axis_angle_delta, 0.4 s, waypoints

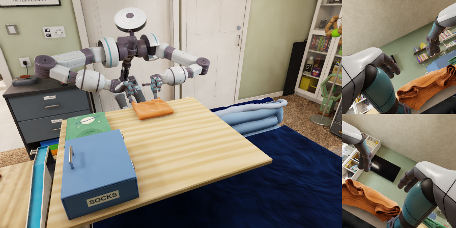R 676 -232 899, 87 4 -49, 49 0 87, 85, tips 21 5 154, 30 111 155, 5 111 154. L 707 -86 896, 79 -36 -50, -47 17 -87, 84, tips 21 -6 153, 30 -110 154, 6 -110 154. Base. Camera 1833 -659 1407, -76 46 -46, 53 85 -2

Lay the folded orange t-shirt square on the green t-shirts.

right position: 0.3 -0.3 -3.7; rotation: -0.04 -1.00 -0.03 17.3; thumb: 0.0 0.0 0.0; index: 0.0 0.0 0.0
left position: 0.4 0.2 -3.6; rotation: -0.35 -0.93 0.05 17.5; thumb: 0.0 0.0 0.0; index: 0.0 0.0 0.0; middle: 0.0 0.1 0.0
base: 0.0 0.0 0.0
